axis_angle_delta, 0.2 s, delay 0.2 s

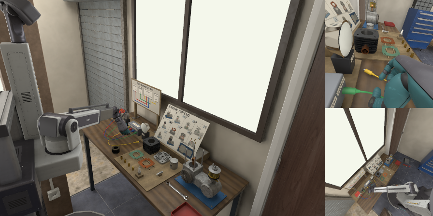R 568 360 822, 46 -5 -89, -16 -99 -3, 5, tips 18 30 104, 18 66 106, 6 36 85, -9 31 77, -18 31 68. Base. Camera 34 -1052 1729, 47 79 -40, 87 -50 4

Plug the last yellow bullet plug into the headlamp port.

position: -1.1 -5.5 -1.4; rotation: 0.22 0.08 -0.97 10.1; gripper: 0.6; thumb: 0.0 0.0 0.0; index: 0.0 0.0 0.0; middle: 0.0 0.1 0.1; ring: 0.0 0.0 0.0; little: 0.0 0.2 0.3
base: 0.0 0.0 0.0
